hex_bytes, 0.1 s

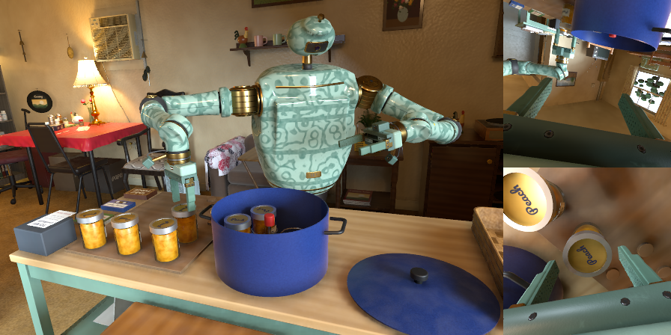R -216 372 946, -1 100 0, -60 0 80, 86. L 272 237 963, -95 17 -28, 28 -1 -96, 96. Base. Camera 1282, -1 28 96, 100 5 0

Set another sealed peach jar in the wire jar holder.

8017FF84D8008008003748008008008008008001FD800800800
